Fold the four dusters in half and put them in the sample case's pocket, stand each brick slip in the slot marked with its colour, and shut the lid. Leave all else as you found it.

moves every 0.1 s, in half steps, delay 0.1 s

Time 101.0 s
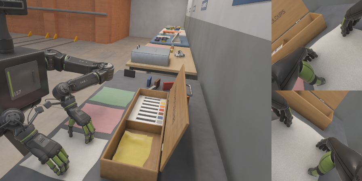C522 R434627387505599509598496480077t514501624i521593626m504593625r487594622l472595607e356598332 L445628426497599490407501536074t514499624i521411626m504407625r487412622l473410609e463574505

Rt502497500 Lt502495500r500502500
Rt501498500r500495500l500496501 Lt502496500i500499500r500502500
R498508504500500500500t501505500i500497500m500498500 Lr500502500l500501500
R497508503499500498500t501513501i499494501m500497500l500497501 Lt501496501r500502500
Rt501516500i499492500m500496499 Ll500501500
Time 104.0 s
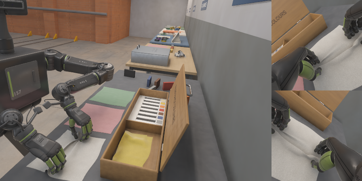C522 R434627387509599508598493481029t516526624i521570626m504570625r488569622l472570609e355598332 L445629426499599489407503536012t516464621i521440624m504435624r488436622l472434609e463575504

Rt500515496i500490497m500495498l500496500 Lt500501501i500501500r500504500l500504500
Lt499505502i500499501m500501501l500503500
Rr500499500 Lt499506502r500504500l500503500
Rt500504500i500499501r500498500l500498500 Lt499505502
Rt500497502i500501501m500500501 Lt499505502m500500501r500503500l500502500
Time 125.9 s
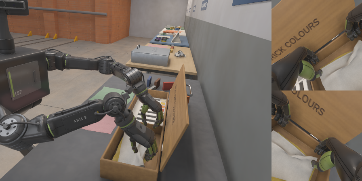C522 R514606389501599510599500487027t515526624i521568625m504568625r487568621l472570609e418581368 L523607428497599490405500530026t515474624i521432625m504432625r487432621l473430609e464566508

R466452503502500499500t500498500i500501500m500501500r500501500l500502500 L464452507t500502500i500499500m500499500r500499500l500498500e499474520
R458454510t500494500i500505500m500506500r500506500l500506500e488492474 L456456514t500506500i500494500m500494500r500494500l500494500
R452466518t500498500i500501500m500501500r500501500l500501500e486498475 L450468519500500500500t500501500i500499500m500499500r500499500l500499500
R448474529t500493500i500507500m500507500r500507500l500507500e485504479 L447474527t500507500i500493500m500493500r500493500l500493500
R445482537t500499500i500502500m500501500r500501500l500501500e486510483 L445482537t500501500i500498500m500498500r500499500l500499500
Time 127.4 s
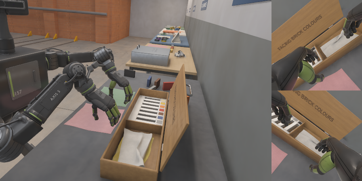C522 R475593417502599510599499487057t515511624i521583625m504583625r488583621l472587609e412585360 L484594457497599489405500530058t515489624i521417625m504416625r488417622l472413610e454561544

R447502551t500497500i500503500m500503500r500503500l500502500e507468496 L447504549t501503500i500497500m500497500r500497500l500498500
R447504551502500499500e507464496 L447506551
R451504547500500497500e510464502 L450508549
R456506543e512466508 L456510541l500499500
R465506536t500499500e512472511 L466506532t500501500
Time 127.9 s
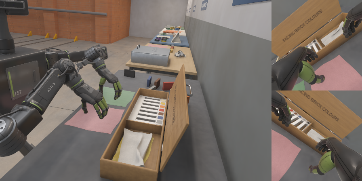C522 R461595430503599510599498487063t515508624i521586625m504586625r488586621l472589609e414578360 L470596470497599489405501530063t515492624i521414625m504414625r488413622l472412610e445561559

R474506525e508480506 L474504522
R484502512e504488505 L483502514
Re501496502
R497498500
hold
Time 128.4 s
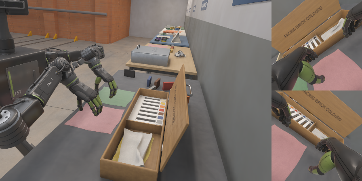C522 R455596436503599510599498487064t515507624i521586625m504586625r488586621l472589609e416573362 L464597476497599489405500530064t515493624i521414625m504414625r488413622l472411609e440562564

hold
hold
L497498497
L496498495
hold
hold
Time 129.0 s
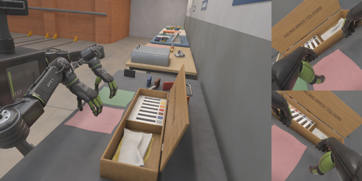C522 R455596436503599510599498487064t515507624i521586625m504586625r488586621l472589609e416574362 L464597476497599489405500530064t515493624i521414625m504414625r488413622l472411609e440562564

L499496498
B497504500
B490516500
B482529500
R496496511499500498500 L495498512499500498500 B477537500
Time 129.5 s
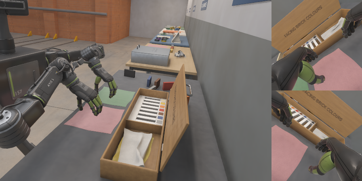C522 R454597441503599511599499487064t515507624i521586625m504586625r488587621l472589609e414574369 L463597481497599490405500530064t515493624i521414625m504414625r488413622l472411609e438562571

B477538500
R498498501 B481531500
B489518500
hold
hold
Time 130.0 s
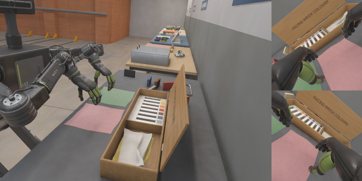C522 R450596460504599510599498487064t515507624i521586625m504586625r488587621l472589609e410574383 L459597499497599489405501530064t515493624i521414625m504414625r488413622l472411609e435562586

hold
hold
hold
hold
hold
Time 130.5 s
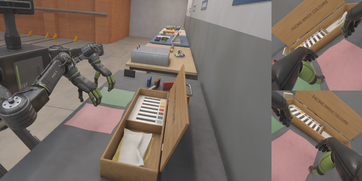C522 R450596458503599510599498487064t515507624i521586625m504586625r488587621l472589609e411574383 L459597498497599489405500530064t515493624i521414625m504414625r488413622l472411609e435562586

hold
hold
R497500500 L497500500l500501500
R497506500 L497508500
R497516500t500501500i500499500 L497516500t500499500i500501500
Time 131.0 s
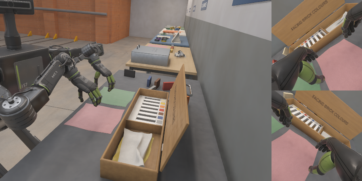C522 R450597458503599510599498487064t515507624i521586625m504586625r488587621l472589609e411574383 L459598497497599490405500530064t515493624i521414625m504414625r488413622l472411609e435562586

R497530497 L497528497m500501500
R496538495t500502500r500499500l500499500 L497538497m500501500r500501500l500501500
R496544495t500501500m500499500 L497544497t500495500i500502500m500502500
R496548498t500501500r500498500l500499500 L497546500t500499500i500501500m500500501r500502500
R496548498t500505500i500497500m500498500r500499500l500499500 L497548500502500499500t500495500i500503500m500501500
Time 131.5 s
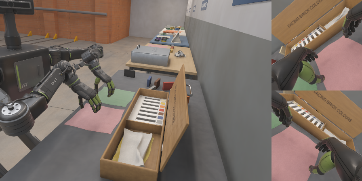C522 R450606457503599510599498487062t515509624i521585625m504586625r488586621l472588609e409579382 L459607497497599489405500530060t515490624i521415625m504415625r488414622l472413609e435565586

R496548498t500501500i500499500m499500500r500499500l500499500 L496550498t499500500i500501500l500501500
R497548497499500498500t500505500i500497500m500498500r500499500 L497550497m500502500r500501500
R497548497t500501500i500499500m500499500l500499500 L497548497t499500500m500501500r500501500l500501500
R497542497t500499500r500499500e490518495 L499542498t500501500m500501500
R497536497t500498500m500499500e492514497 L497536500t500499500i500501500r500501500
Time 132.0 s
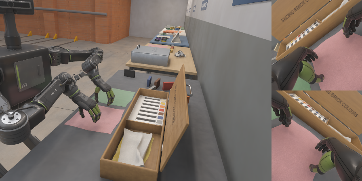C522 R450620457504599510599498487056t515512624i521583625m504584625r488584621l472586609e406587381 L459621497497599490405500530058t515489624i521417625m504416625r488416622l472414609e434571586

R496528498e493512498 L496528498t501500500m500501500
R496518498 L497518497
R497508497 L499508498
R499502498
hold
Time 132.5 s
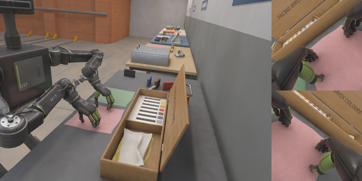C522 R450625456504599510599498487057t515511624i521583625m504583625r488584621l472586609e404590380 L459626497497599490405500530057t515489624i521417625m504417625r488416622l472414609e434574586

hold
L497498500
R497500500 L497502500
R497504500 L499506498
R497508500 L499506498
R499508498 L497506497
R499506498 L497506497
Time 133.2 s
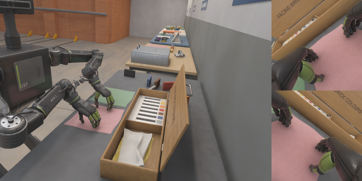C522 R450627457504599510599498487057t515511624i521583625m504583625r488584621l472586609e404591381 L459628497497599490405500530057t515489624i521417625m504417625r488416622l472414609e434574586

R497508500 L497506497
R497508500 L496508498
hold
hold
L499506498t500501500
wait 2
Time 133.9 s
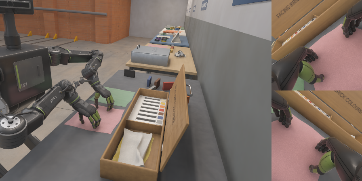C522 R450627457504599510599497487057t515510624i521583625m504583625r488584621l472586609e404591381 L459628496497599490405501530057t515489624i521417625m504417625r488416622l472414609e434575586

hold
hold
Rt500501500m500501501
hold
Rm501501501 Lm501499500
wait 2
Lt501500501
Rm500501501
Rt500505500i500498500m500499500r500494500l500494500 Lt501496500i500502500m500501500r500506500l500506500
R496508501t500511500i500494500m500497500 L494508500t501489499i500505500m499503500
R493508501t501518498i500491499m500495499 L494506500t501483498i500508500m499505500
Rt501519497i500492499r500497500l500498500 L494506500t502481497i500508499m500506499r500503500l500502500
R496508498t502518497i500493499m500493499r500497500l500497500 L494506500t501484498i500508499m500508500r500504500l500504500
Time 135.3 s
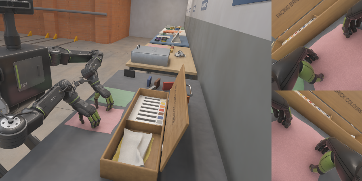C522 R449627457504599510599497487051t514514624i521577625m504583625r488578621l472580609e404591381 L458628496497599490405500530049t515483624i521422625m504417625r488422622l472420609e434575586

R496506498t501514498i500494500m500492500r500495500l500495500 L493506501i500507499m500510500r500506500l500506500
R492506499i500495499m500492500r500494500l500495500 L489506502m500510500r500506500l500506500
R497498500500500500500t500503500i500497500m500492500r500494500l500495500 L497498500500500500500t499513502i500495501m500507500r500499500l500499500
Rt500502500i500497500m500491500r500495500l500495500 L499498498i500494501m500508500
Ri500497500m500493500r500496500l500496500 Lm500506500
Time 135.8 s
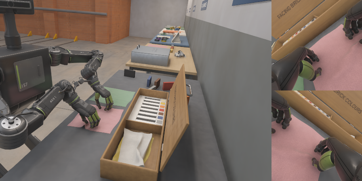C522 R450627457505599510599497487023t516533622i521568624m504574624r488571622l472573609e404591381 L459628496499599489405502530032t515473623i521428625m504424625r488427622l472425609e434575586

Rt500503500i500496500m500495500r500496500l500496500 Lt500506501m500502500
Rt500503500i500496500m500495500r500496500l500496500 Lt500504501
Rm500495500 Lt500504501
Rt499500500r500497500l500497500 Lm500500499
Rt499498501m500496500r500497500l500497500 Lt500505501m500499500
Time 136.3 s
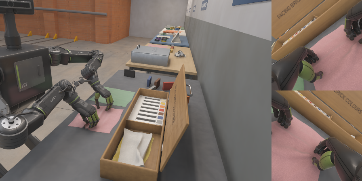C522 R450627457505599510599497487015t517536622i521563624m504569625r488565622l472567609e404591381 L459628496498599489405502530039t515480624i521425625m504426625r488425622l472423609e434575586

Rt499497501i500501500m500497500r500498500 Lt500504500i500501500m500499500r500501500
R496504498t499494502i500503501m500499500r500502500l500502500 L496504498
R496506498t499491502i500506501m500501500r500506500l500506500 Lt500504500
Rt499491502i500506501m500502501r500507500l500507500 L497506500
Rt500492501m500502501 L497506500
Rt500491501
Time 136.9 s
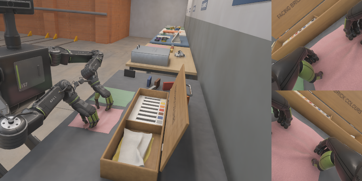C522 R450627457505599510599496487022t515531624i521568625m504568625r488568622l472570609e404591381 L459628496498599489405502530039t515480624i521426625m504426625r488425622l472423609e434575586

R497506500t500491501m499503501
R497508500t499491501
Lt500505501
Rt500491501
Rt500490502m500504502
Lt501505501
Rt500489502m500505502 L497508500
hold
Rt500488501 Lt501505501
Rt500488501m500506502
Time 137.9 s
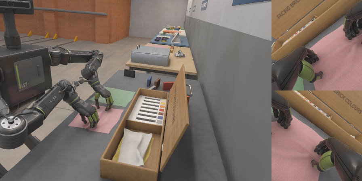C522 R450627457505599510599496487028t515527624i521570625m504568625r488570622l472572609e404591381 L459628496498599489405502530039t515480624i521426625m504426625r488425622l472423609e434575586

Rt500487501
Lt501506501
hold
Rm500507502
L496506498
Rt499493501m500504501r500498500l501499500 Lt501503501r500502500l500503500
R494508500t500503499i500497499m500499500r500494500l501494500 L494506500t501496500i500503500m500501500r500506500l500506500
R493506501t500510498i500494498m500498499r500494500 L493506501t501489498i500506499m500503499l500506500
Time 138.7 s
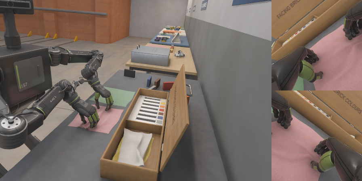C522 R450627457505599510599497487031t515523624i521570625m504569625r488570622l472571609e404591381 L459628496498599489405502530039t515480625i521426625m504426625r488426622l472424609e434575585

R492506499t501516496i500491498m500496499 L493506501t502483496i500509498m500505499l500504500
R492508499m500495499 L494506500t502484496i500508498m500505499r500503500l500503500
R493508501t501509498m500494500r500498500l500499500 L497504500t502485497i500506499m500504500
R490508501i500497499m500493499l500498500 L494504500i500504500m500504500r500503500l500503500
R489508502i500498500r500497500 L490504501i500503500m500504500r500503500l500503500
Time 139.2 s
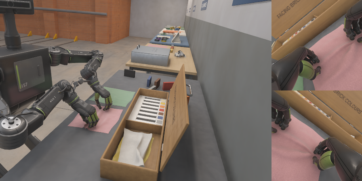C522 R449627457506599510599496487010t516539620i521561623m504569624r488564622l473566609e404592381 L458629496499599489405502530013t516462621i521437623m504430624r488433622l472431609e434575586

R499498498500500500500m500493499l500497500 L497498500500500500500t498514504i500494502m500501502r500498500l500498500
Rr500497500 L499498498r500496500
Rt500501500i500498500m500495500r500497500l500498500 Lm500502501r500496500
Rt500502500m500497500l500498500 Lr500499500
Ri500498500m500497500r500498500l500498500 Lt500505500
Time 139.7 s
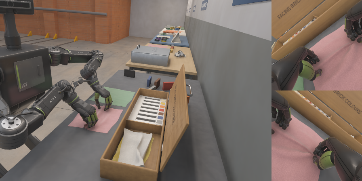C522 R449627457506599510599496487005t517540621i521558623m504562624r488560622l473562609e404592381 L458628496499599489405502530025t515471624i521432625m504431626r488430622l472429609e434575586

Rt499500501r500498500l500498500 Lt500506500
Rt499497501i500500501r500498500l500498500
R497496500t499496502i500502501m500499500l500499500 L496498498t500503501i500501500m500502500r500501500l500501500
R497490500t499493502i500504501m500501501r500503500l500503500 L496492498t500499500i500502499r500506500l500506500
R497486500t499488502i500509501m500506501r500509500l500508500 L497488500t500498500
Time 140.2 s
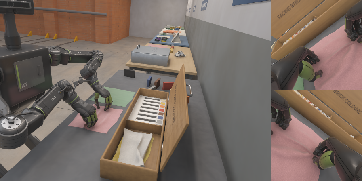C522 R449626457505599510599496487008t516537623i521559624m504561624r488558622l473560609e404591381 L458628496499599489405502530028t515476624i521432625m504433626r488432622l472431609e434575586

R499490498t499488502i500510501m500508501 Lt500499500i500499500m500499500r500501500l501501500
Rt500488501i500511501m500510500r500512500l501509500 L500494500t500504500i500495501m500495500r500493500l501493500
R500498497l500509500 L502496499t500506501i500493501m500493500r500490500l500490500
R500496497t500492500i500507500m500507500r500509500l500510500 L502496499t500508500i500492500m500492500r500490500l500489500
R500496497 Lr500493500
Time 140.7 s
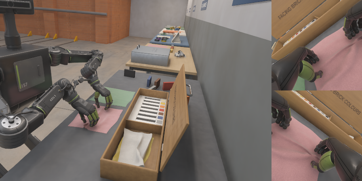C522 R449625457505599510599496487034t515523624i521572626m504572625r488572622l473573610e404591381 L458627497499599489405502530036t515478625i521428626m504428626r488428622l472426610e434574586

R500498497t500493500i500506500m500506500r500506500l500507500 L500498500t500506500i500494500m500494500r500493500l500493500
R500498497 L500498500
R500498497t500493500i500506500m500506500r500506500l500506500 L502498499t500506500i500494500m500494500r500494500l500495500
L502496499
R500498497t500493500i500507500m500507500r500507500l500506500 Lt500506500i500494500m500494500r500494500l501497500
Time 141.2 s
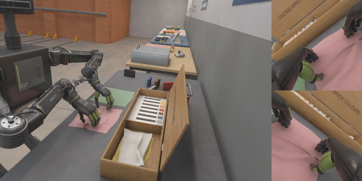C522 R450625457505599510599496487051t515514624i521580625m504580625r488580622l473583610e404591381 L459627497499599489405502530052t515487625i521419625m504419626r488418622l472416610e434574586

Rm500505500l500503500 L500496500r500496500l500497500
R500498497t500494500i500507500m500507500r500507500l501504500 L500498500t500506500i500494500m500494500r500494500l500495499
Rl500503499 L502498499i500496500
Rm500503500 Ll500497499
R499498498l500502499
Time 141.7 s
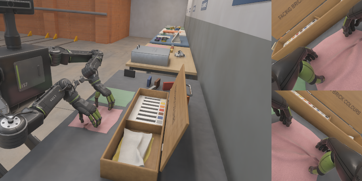C522 R451625457505599510599496487067t515506624i521588626m504588625r488589622l473589609e404591381 L460627497499599489405502530067t515494625i521412625m504412626r488411622l472410609e434574586

hold
Rl500501500
hold
hold
hold
R499498498
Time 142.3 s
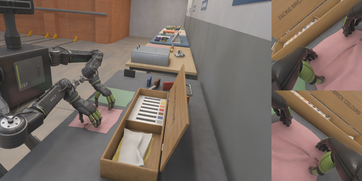C522 R451625456505599510599496487068t515505624i521589625m504589625r488589622l472591609e404591381 L460626497499599489405502530068t515494624i521412625m504411626r488411622l472410608e434574586

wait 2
Rt500503500i500497500m500497500r500497500l500497501 L497498500r500501500
Rt501505500i500498500m500499500r500494500l500494501 L494498500t500499500r500502500l500501501
Ri500496500m500495500r500496500l500496500 Lt501494500i500503500m500502500
R496498498t500505500i500495500m500495500r500495500l500497500 L494498500t500498500m500503500r500503500l500502501
R496500498t500505500m500495500r500495500l500497499 L494500500t500495500m500502500r500502500
Ri500495500m500495500l500495500 Lt500500499i500502500m500503500r500502500l500502500
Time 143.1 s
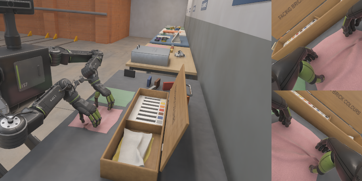C522 R451625456506599510599496487056t515512624i521583625m504583625r488582622l473585609e404591380 L459627497499599489405502530062t515491624i521414625m504414626r488414622l472411609e434574586

Rt500504500i500495500m500495500r500495500 L494498500t500495500i500502500m500501500l500502500
Rt500504500i500495500m500495500r500495500l500495500 L494498500t500501500i500502500m500503500r500502500l500502500
Rt500504500i500495500m500495500r500495500l500495500 L494498500t500500501
Rt500504500i500495500m500495500r500495500l500495500 L494500500t500499500m500500499r500502500l500502500
R497500500t500504500i500495500m500495500r500495500l500495500 L494500500503500500500t500494500i500502500m500501500
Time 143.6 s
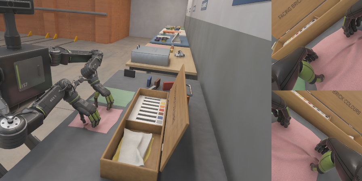C522 R451625456505599510599496487044t515517624i521576626m504576625r488576622l473577609e404591380 L458627497499599489405502530058t515490625i521416625m504416626r488416622l472414610e434574586

Rt500504500i500495500m500495500 Lt500501500i501500500
Rt500504500 Lt500501500i500501500
Rt500501500i500499500m500499500 Lm500501500
Rt500506499i500496499m500498499
Rt500502500i500498500m500499500
Rt500507499i500496499m500498500
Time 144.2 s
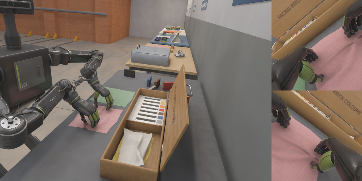C522 R450626457506599510599496487033t515522624i521570625m504570625r488571622l473573609e404591381 L458627497499600490405502530056t515488625i521417625m504417626r488417622l472415609e434575586

R499502498t500499501i500502501m500501501 L497502500
R497504500i500502500m500501500 L496504498
R497506500 L497506497
R497508500 L497508497
R497508500 L497508500
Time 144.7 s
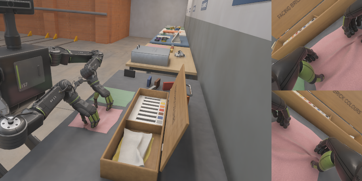C522 R451627457506599510599496487031t515524625i521570625m504570625r488571622l473573609e404591381 L458628497499599490405502530056t515489624i521417625m504417626r488417622l472415609e434575586

R497510500t500499500 L497508500
hold
R499508498
Rt500498500
L499506498t501500500
Rt501497500
L497506500499500498500
L497506500
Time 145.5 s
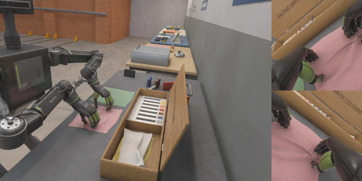C522 R450627457506599510599496487031t515524624i521570625m504570625r488571622l473573609e404592381 L458628497498600490405501530057t514489624i521417625m504418625r488417622l472415609e434575586

Rr500496500l500496500
Rt501504500i500498500m500499500r500494500l500494500 Lt501499501r500505500l500504500
R499506498t501510498i500495499m500498499l500495500 L499506498t501492500i500504500m500502500r500506500l500505500
Rt502516497i500492498m500496499 L502506499t501486499i500507499m500504499
R502508499i500493498m500496499l500499500 L504506499t502481498i500509499m500505499r500503500l500502500
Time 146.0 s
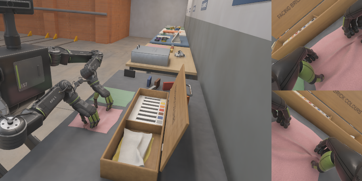C522 R450627457505599510599496487029t515525624i521568625m504570625r488566622l472568609e404592381 L458628497498599490405502530055t514488624i521418626m504418625r488420622l472419610e434575586

R503506497t501512497i500495499m500496499r500499500l500499500 L507506496t502481497i500508499m500505499r500503500l500503500
R500506497t500503499m500497500r500497500l500497500 L510506497499500496500t502480498i500506500m500505500r500503500l500503500
R500506497500500500500t499499501i500500501m500497501l500497500 L509504498t501486498m500504500r500505500l500505500
R499508498t499495502i500502501m500499501r499500500l500499500 L507504499t500501501i500498501m500499501r500505500l500505500
R499508498t499491503i500504502m500501502r500503500l500503500 L506504498t499505501i500498501m500499501r500502500l500502500
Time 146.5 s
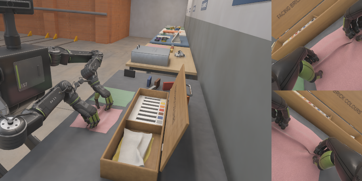C522 R451627457506599510599495487009t516539621i521561623m504565624r488563622l472565609e404592381 L458628497499599490405502530032t516474623i521429625m504425625r488425622l472424609e434575586

Rt499489503i500505502m500502502r500505500l500505500 L507504496t499505501m500502500r500499500l500499500
R499510498i500504501 L506506498t499501501i500502500m500505500r500500499l500500499
Rt499489503l500502500 L504506499500500497500t500495499i500504499m500501499r500504500l500503500
R497510497t499488503i500501500l500499500 L504508499t501487498i500507499m500501500l500504500
Rt498487503m499504502r500499500l500499500 L504508499t501480496i500509498m500502499r500504500l500504500
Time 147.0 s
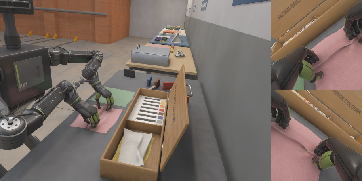C522 R452627457507599510599494487015t516535623i521566625m504564624r488567622l472569609e404592381 L460628496500599489405503530036t515480624i521430625m504427625r488430622l472427609e434575585

R499510498500500500500t498486503i500499500 L507506499t499500500i500502500m500504500
Rt498485503m499504503 L509504498i500499501m500504501
Rt499491502m500503502r500496500l500496500 L509504498t499507501i500499501m500503501r500502500l500502500
R496510498t499491502i500499500m500501501r500499500l500499500 L506504498500500497500m500504501
R496510498t498490502m500502501 Lt500495500m500500499r500504500l500504500
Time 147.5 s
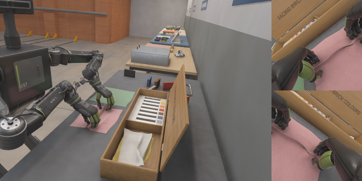C522 R452627456508599510599494487017t516533624i521566625m504564625r488566622l472568609e404592381 L461628496500599489405503530030t516477624i521433625m504431625r488433621l472431609e434575585

L502506499t500487498i500505499m500502499r500504500
Rt498489502m500503501 Lt501481496i500508498m500503498l500503500
Rt498488502 Lm500503499
R502500499500500500500 L500498497500500500500t499504501i500496501m500501501r500497500l500498500
Rt498487502 Lt499504502i500498501r500503500l500503500
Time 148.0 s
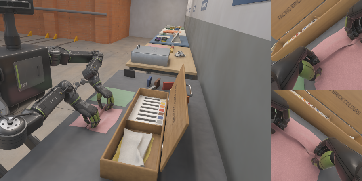C522 R452627456508599510599494487017t516532624i521565625m504564625r488565622l472567609e404592381 L462629496501599489405504530011t516465622i521441623m504435624r488437621l472435609e435576585

Rt498489501 Lt499498500i500502500m500502500
Rm500499500 L497498500t501487496i500508498m500503499r500505500l500505500
Lt501487496i500508498m500504499r500503500
Rt498494501m500498499 Lt499508502i500493501m500498501r500497500l500498500
Rt498495501 Lt499514504i500490502r500493500l501493500
